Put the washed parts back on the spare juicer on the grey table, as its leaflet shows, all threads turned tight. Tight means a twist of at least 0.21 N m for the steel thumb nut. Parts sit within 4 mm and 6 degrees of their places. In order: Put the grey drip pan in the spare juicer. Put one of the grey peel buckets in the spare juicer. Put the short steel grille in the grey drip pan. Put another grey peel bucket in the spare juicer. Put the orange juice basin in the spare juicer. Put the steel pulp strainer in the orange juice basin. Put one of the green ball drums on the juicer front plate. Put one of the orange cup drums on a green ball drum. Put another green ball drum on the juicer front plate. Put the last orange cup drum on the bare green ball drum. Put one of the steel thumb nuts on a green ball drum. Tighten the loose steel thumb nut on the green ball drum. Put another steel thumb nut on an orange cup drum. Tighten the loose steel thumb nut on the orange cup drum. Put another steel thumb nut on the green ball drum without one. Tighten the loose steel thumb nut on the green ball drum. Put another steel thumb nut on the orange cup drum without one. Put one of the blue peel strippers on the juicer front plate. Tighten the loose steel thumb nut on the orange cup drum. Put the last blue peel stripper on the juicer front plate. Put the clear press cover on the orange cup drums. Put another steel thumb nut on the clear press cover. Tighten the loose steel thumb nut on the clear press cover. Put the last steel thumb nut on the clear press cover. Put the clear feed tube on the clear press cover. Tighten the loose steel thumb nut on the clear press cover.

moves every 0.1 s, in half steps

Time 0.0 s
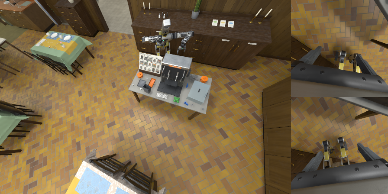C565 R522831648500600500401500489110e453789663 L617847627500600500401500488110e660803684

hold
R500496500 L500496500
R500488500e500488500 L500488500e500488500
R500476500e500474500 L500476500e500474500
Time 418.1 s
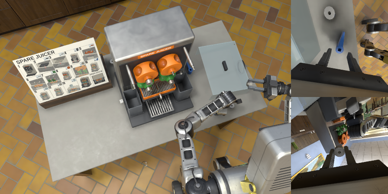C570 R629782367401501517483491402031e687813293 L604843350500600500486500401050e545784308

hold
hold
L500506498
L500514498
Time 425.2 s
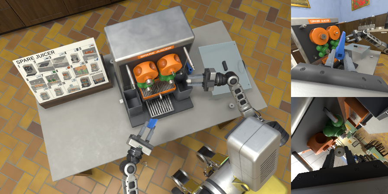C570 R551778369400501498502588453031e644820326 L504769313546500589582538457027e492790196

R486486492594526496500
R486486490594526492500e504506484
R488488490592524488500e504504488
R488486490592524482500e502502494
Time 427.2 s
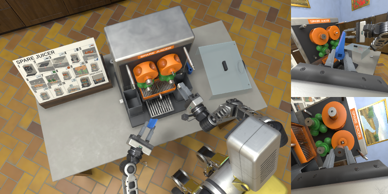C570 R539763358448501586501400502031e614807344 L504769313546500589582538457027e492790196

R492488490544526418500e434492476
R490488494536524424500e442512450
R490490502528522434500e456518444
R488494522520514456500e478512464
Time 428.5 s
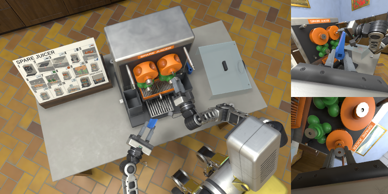C570 R534760365468500595437425479031e601807336 L504769313546500589582538457027e492790196

R496500508502502498500
R496500510
R496500510500500500500
R496500512
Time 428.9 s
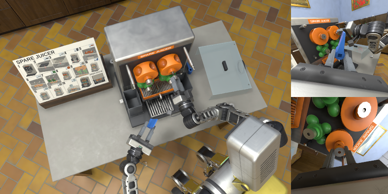C570 R533761367469500595436426479031e601806336 L504769313546500589582538457027e492790196

R496500514
R496498516
R494500514
R494500512
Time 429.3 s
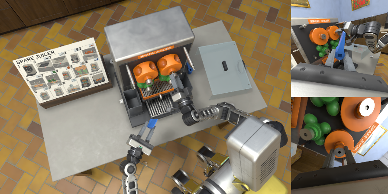C570 R532760370469500595436426479031e602806338 L504769313546500589582538457027e492790196

R496500506
hold
hold
R498500502488500534500
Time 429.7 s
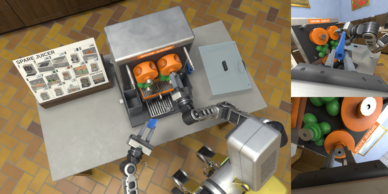C570 R532760371469500595436426479031e602805338 L504769313546500589582538457027e492790196

R500500502476500570500
R500500502470500590500
R500500502466500598500
R500500502467500602500
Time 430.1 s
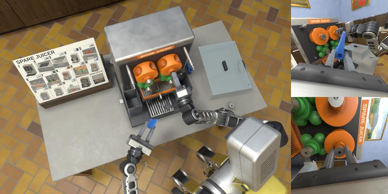C570 R532760371469501595493400498031e600810328 L504769313546500589582538457027e492790196

R500502502467500602500
R500502502467500602500e490514454
R500502502467500602500
R500502502467500602500e490508458
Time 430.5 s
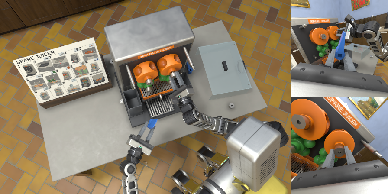C570 R532760371468501595565427522031e597814317 L504769313546500589582538457027e492790196

R500502502467500602500e496504478
R500502502465500602500e500500494
R500502502465500602500e500500498
R500502502467500602500e500500500
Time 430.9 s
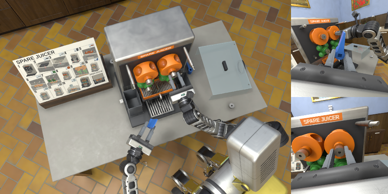C570 R532760371468501595595500532031e597814314 L504769313546500589582538457027e492790196

R500502502465500602500e500500500
R498502502465500602500e500500498
R498502502467500602500e502500500
R498502502465500600500e502502500
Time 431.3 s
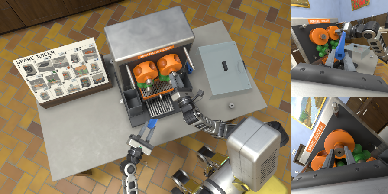C570 R532760371467501594564573522031e597815314 L504769313546500589582538457027e492790196

R498502502466500598500e500502498
R498502502470500584500e502500506
R498502502478500566500
R498502502488500538500e500502496
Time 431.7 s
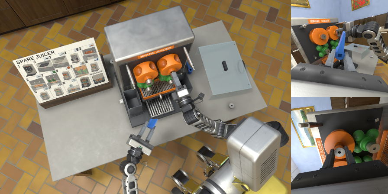C570 R532760371467500594507600503031e597815313 L504769313546500589582538457027e492790196

hold
hold
hold
R498502502500500498511
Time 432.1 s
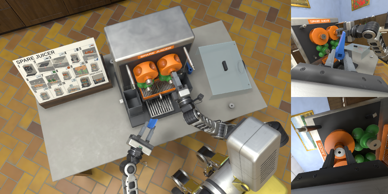C570 R532760371467500594501600501031e597815313 L504769313546500589582538457027e492790196

hold
hold
hold
R500500498502500494500
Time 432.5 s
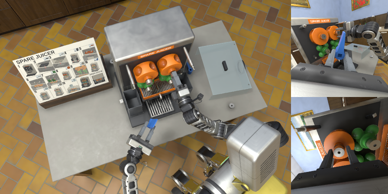C570 R531761371467500594502600500042e597815313 L504769313546500589582538457027e492790196

R500500498512500464500
R500500500524500428500
R500500502532500404500e514488554
R500500500535498394500
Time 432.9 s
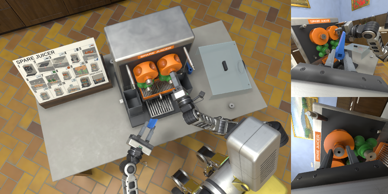C570 R531761371467501594547587516042e598813320 L504769313546500589582538457027e492790196

R502500500537500392500
R500500500537500390500e510478558
R500500500535500390500
R500500502535500390500e510468558
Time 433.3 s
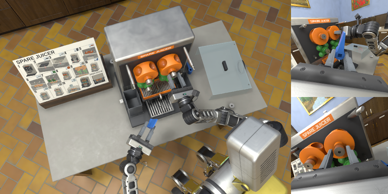C570 R531761371468501595593516532042e601809332 L504769313546500589582538457027e492790196

R500498500537500390500
R500498500537500390500
R500500500535500390500e506460552
R500500500535500390500
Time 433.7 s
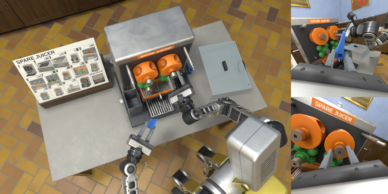C570 R532761371468501595571434524042e603801344 L504769313546500589582538457027e492790196

R500500502537500390500
R500500500537500390500
R500500500535500390500e502476520
R500498500535500390500e500490506
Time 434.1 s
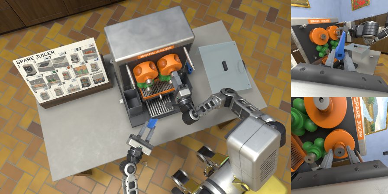C570 R532761371469500595496400499042e604793352 L504769313546500589582538457027e492790196

R500498500537500390500e500494504
R500498500537500390500e502492506
R498500500537500390500e502490508
R498500500537500390500e502478516
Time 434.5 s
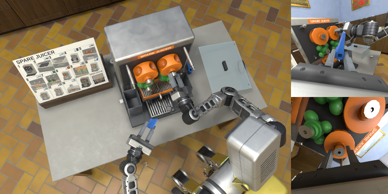C570 R531760371469500595424440475042e605791354 L504769313546500589582538457027e492790196

R500500500537500390500
R500500500537500390500
R500500500537500390500
R498500500535500390500
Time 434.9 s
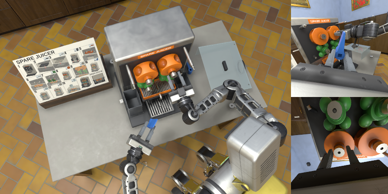C570 R531761371468499595408525469042e605780360 L504769313546500589582538457027e492790196

R498500500535500390500
R500500500535500394500e502428524
R500500500530498410500
R500500500524500430460
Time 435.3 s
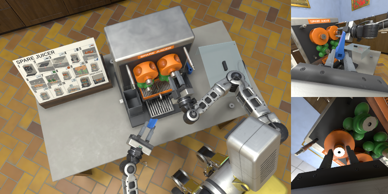C570 R531760371467499594455588485042e605766365 L504769313546500589582538457027e492790196

R500502500512500460460
R500500500504500488460
R500498500500500500500
hold
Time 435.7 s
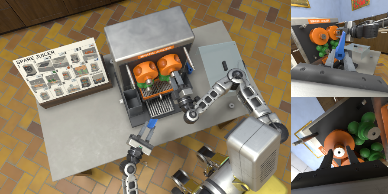C570 R531761371467500594471595490042e605763365 L504769313546500589582538457027e492790196

hold
R500502498500500500490
R500502498500500500490
R500502498498500506490
R500502500488500536500
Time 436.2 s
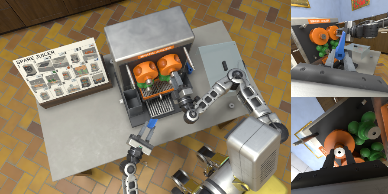C570 R531760371467500594469595490030e605763365 L504769313546500589582538457027e492790196

R500502500476500572500
R500500500468500594500
R500502498465500606500
R500502500463500610500
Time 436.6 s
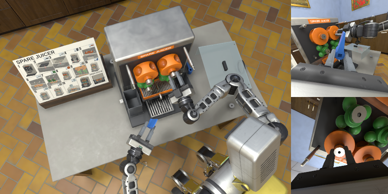C570 R531760371468499595419553473030e606774362 L504769313546500589582538457027e492790196

R500502500463500610500
R498502500463500610500
R498502500463500610500
R498502500463500610500
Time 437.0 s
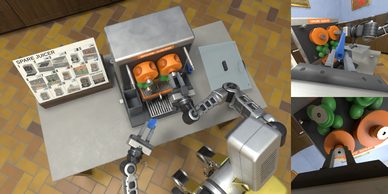C570 R532760371468499595410468470030e605787356 L504769313546500589582538457027e492790196

R498502500463500610500
R498502500463500608500e492548460
R498502500463500608500
R498502500463500610500
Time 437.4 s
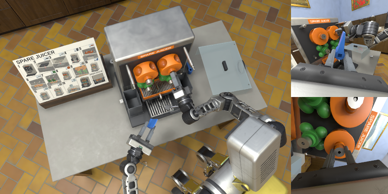C570 R532760371469500595465407489030e603798347 L504769313546500589582538457027e492790196

R498502500463500610500
R498502500463500610500e490536450
R498502500463500610500
R498500500463500610500
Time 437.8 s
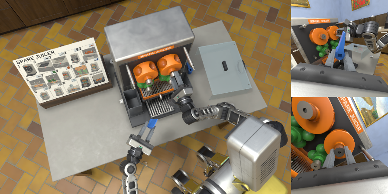C570 R532761371469501595545412516030e601807336 L504769313546500589582538457027e492790196

R498500500463500610500
R498500500463500610500e488524446
R498500500463500608500
R500500500465500608500
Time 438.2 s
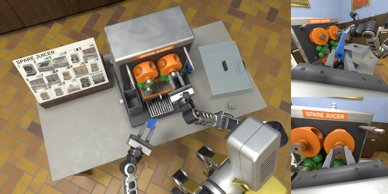C570 R531761371468501595593481532030e599812323 L504769313546500589582538457027e492790196

R500500500465500608500e488514444
R500500500463500608500e490508452
R500500500463500610500e496504474
R500500500463500610500e500502496
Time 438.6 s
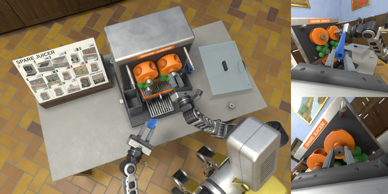C570 R531761371467501594573563525030e597814314 L504769313546500589582538457027e492790196

R500500500465500606500e500502494
R500502500470500590500e502500500
R500502500476500568500e502500498
R500502500486500538500
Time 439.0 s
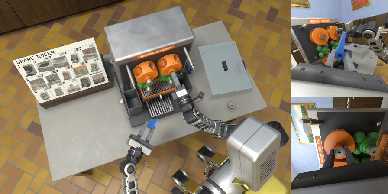C570 R531760371467500594516599505030e597815313 L504769313546500589582538457027e492790196

hold
hold
R500502500500500500512
hold
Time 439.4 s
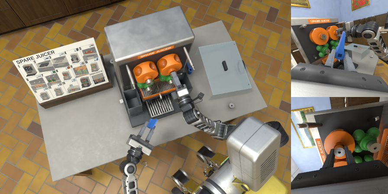C570 R531761371467500594510599503042e597815312 L504769313546500589582538457027e492790196

hold
hold
R500500500502500494500
R500500500512500462500
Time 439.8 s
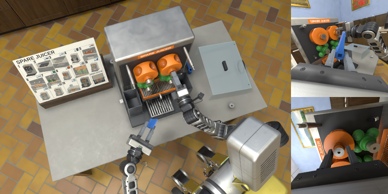C570 R531761371467500594512599504042e597815313 L504769313546500589582538457027e492790196

R500500500524500428500e508494540
R502500500532500406500
R500500500535500394500
R500500500537500390500e512480560
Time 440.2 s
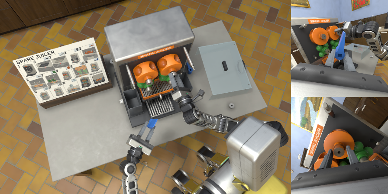C570 R531761371467501594570568524042e599813322 L504769313546500589582538457027e492790196

R500500502537500390500
R502500502535500390500
R500500500535500390500e510470558
R500500500537500390500
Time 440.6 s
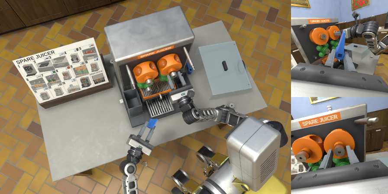C570 R531761371468501595594485532042e601807335 L504769313546500589582538457027e492790196

R500500502537500390500
R500498500535500390500e508460552
R500498500535500390500
R500500500537500390500
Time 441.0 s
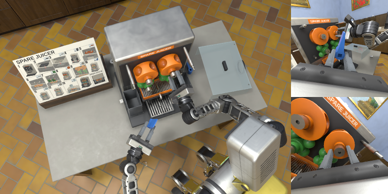C570 R532761371469501595548414517042e603798347 L504769313546500589582538457027e492790196

R500500500537500390500e506450546
R500498500537500390500e504460534
R500498500535500390500e502480514
R498500500535500390500e500480512
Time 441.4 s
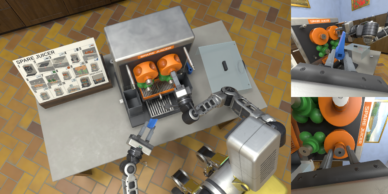C570 R532760371469500595467406489042e605791354 L504769313546500589582538457027e492790196

R498500500537500390500
R498500500537500390500
R500498500537500392500
R500500498537500392500
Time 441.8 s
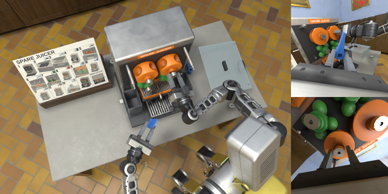C570 R531760371468499595410468470042e605781360 L504769313546500589582538457027e492790196

R500500500535500390500
R498500500535500390500
R498500500537500390500
R500500500537500390500e500428516
